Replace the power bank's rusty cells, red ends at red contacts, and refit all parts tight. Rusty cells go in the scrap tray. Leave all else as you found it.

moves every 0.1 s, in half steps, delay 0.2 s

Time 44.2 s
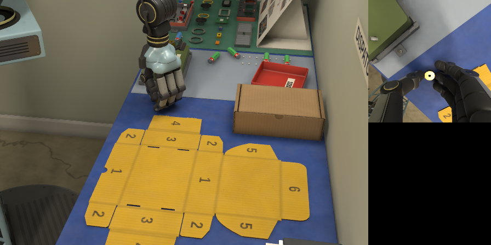C534 R479692564500600500567500426027t500474676i530522678m500524679r470521678e451511575

Rt500498499m500501499
Rt500501500
Rm500499500
hold
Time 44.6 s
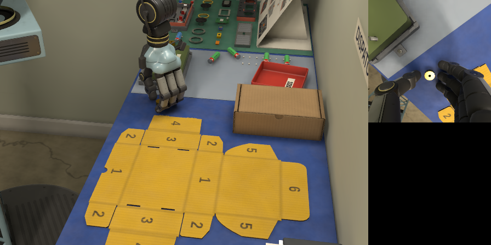C534 R479692564500600500567500426037t500468676i530529678m500529678r470528678e451511575

R500496500t500501500
R500476500
R500452500
R500426504500502500500
R499414512500508500500
R501422528500520500500
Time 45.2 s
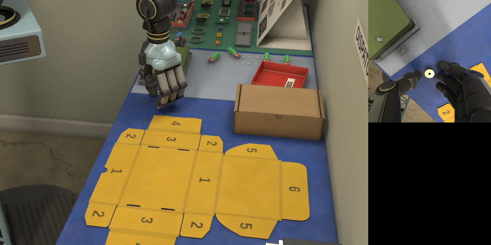C534 R479686564500600500567500426037t500469676i530529678m500529678r470529678e443505579

R502440546500534502500
R507466564500548502500
R507486576498556502500
R507498582498562500500
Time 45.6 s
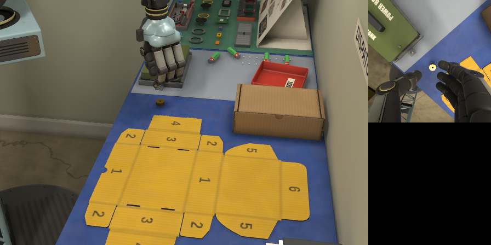C534 R480672570500600501554501416036t500469676i530529678m500529678r470529678e430499590

R508500586500564500500
R508500588500568500500
R506502590500568500500
R508502594500570500500
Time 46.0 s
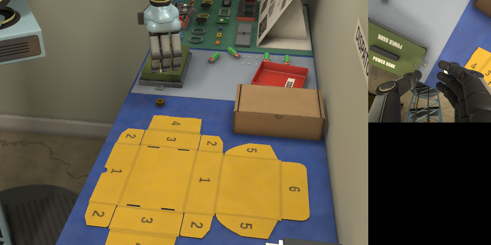C534 R482671587500600500513500401036t500469676i530529678m500529678r470529678e426501606

R508502596500572500500
R508502598502574500500
R508502600500576500500
R508500600500576500500
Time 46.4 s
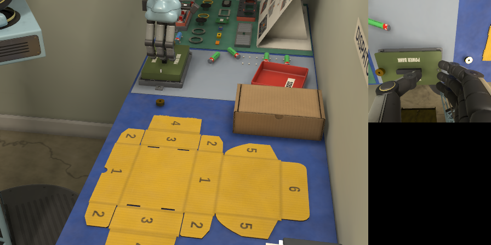C534 R483671605500600500465499406036t500469676i530529678m500529678r470529678e419507624

R506502600500576500500
R508502600502576500500
R508502594502574500500
R507500580500562500500
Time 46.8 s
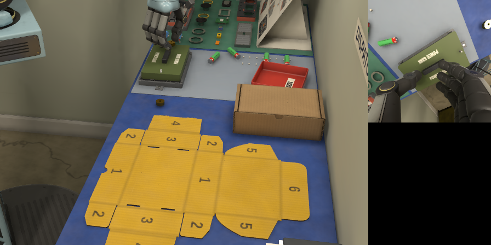C534 R485671625500600500422499437036t500469676i530529678m500529678r470529678e410515641

R504500558500546500500
R503500530500524500500
hold
R500500500502500500500
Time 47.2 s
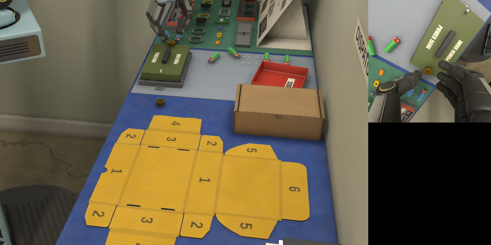C534 R486671640500600499404500472036t500469676i530529678m500529678r470529678e404521651

hold
hold
R500500498
hold
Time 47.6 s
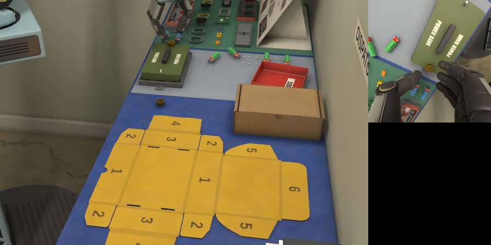C534 R486672640500600500404500473036t500469676i530529678m500529678r470529678e404521650

hold
hold
R502514500
R504530500
R504540498
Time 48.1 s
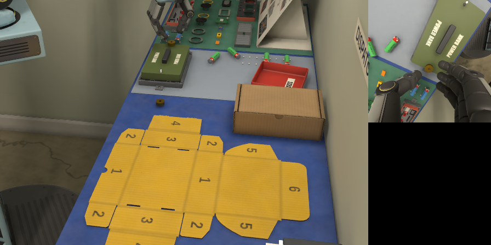C534 R486672640500600500404500473036t500469676i530529678m500529678r470529678e405521651

R502538498
R500532498
R500522500
R502512500
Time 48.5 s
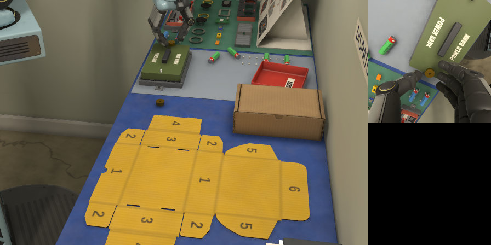C534 R487680640499600500404500473036t500469676i530529678m500529678r470529678e409525653

hold
hold
hold
R498500500500498500500t500503500i500497500m500497500r500496500
Rt500505500i500495500m500496500r500495500
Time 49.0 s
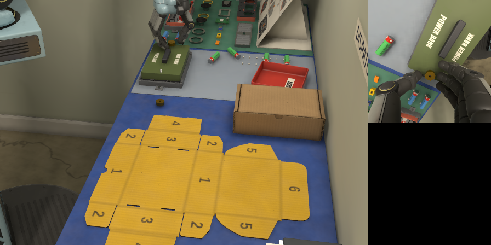C534 R487681640500600500404500473036t500469676i530529678m500529678r470529678e410526653

R500500500500496500500m500496500r500495500
R500500498500490500500t500505500i500495500m500496500r500495500
R500500498500456500500t500505500i500495500m500496500r500495500
R500500500500422500500m500496500
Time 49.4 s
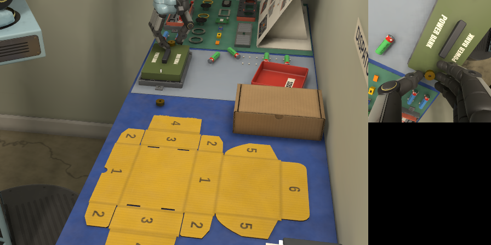C534 R487681640500600500405500469028t500473676i530524678m500524678r470523678e410526652

R502498500500400500500i500499500m500499500r500499500
R500498500500396500500t500510496i500495498m500495498r500495498
R500498500500394500500t500518493i500492497m500491497r500491497
R500500500500392500500t500518493i500492497m500491497r500491497
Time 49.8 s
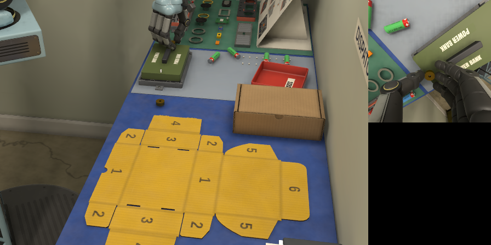C534 R487681640500600500440500420022t500477676i530520678m500522678r470520678e415521645

R500498498500390500500i500494498m500490497
R500498496502388500500t500513495m500489497
R500498496502386500500t500511496i500499500r500499500
R500500496500386500500t500508497i500501501m500491498r500501501
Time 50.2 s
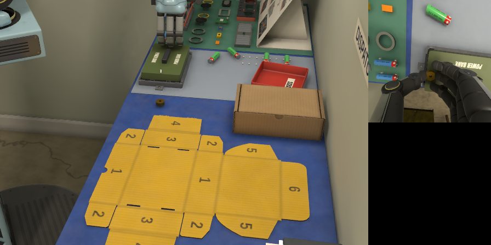C534 R487681641500600500511500401018t500481674i530512675m500523678r470511675e422516635

R500498496500386500500t500507498i500503502m500493499r500502502
R502500496500386500500t500505498r500503501
R502500496500386500500t500503499i500503501m500494498r500503501
R502500496500386500500t500502499i500503501m500496499r500503501
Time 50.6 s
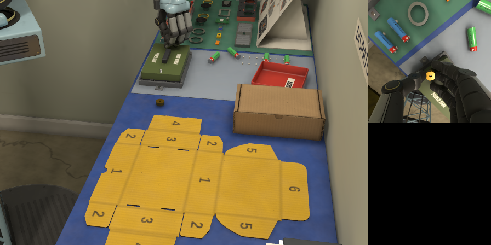C534 R486681641500600500579500439019t500479675i530514676m500522678r470513676e428513626

R502500498500386500500t500502500i500503501r500503501
R502500498502386500500
R502500498500386500500
R502500496500386500500t500504499
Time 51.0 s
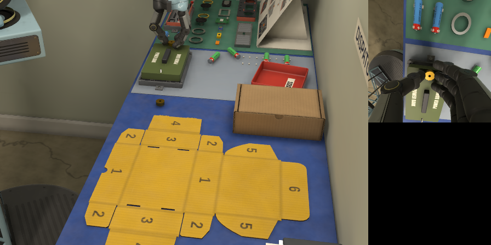C534 R486681641500600500599500513020t500477676i530517677m500521678r470516677e434511616

R502500498500386500500i500501500m500498499
R502502498500386500500t500503499r500501500
R502502498500384500500
R502502500500384500500
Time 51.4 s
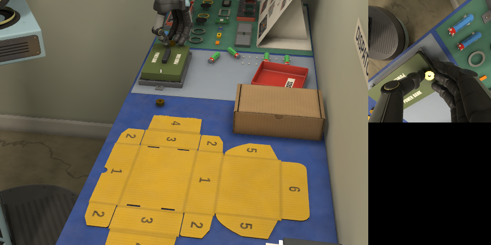C534 R486681641500600500560500580021t500477676i530518677m500521678r470516677e440511607

R504500498500386500500t500504498
R502502500500386500500t500506498i500499500m500497499r500499500
R502502500500386500500
R502502500500386500500t500507498i500498500m500495499r500498500
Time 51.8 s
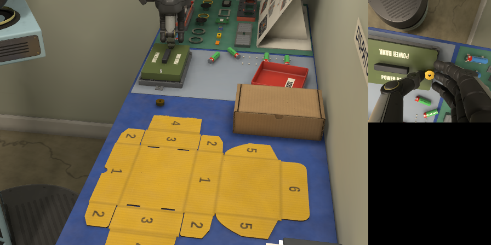C534 R486681641500600500484500599020t500477676i530518677m500521678r470517677e446512597

R500500500500386500500e530514457
R500502500498386500500
R500502500498386500500t500504499
R500502500500386500500t500503499i500501500m500495499
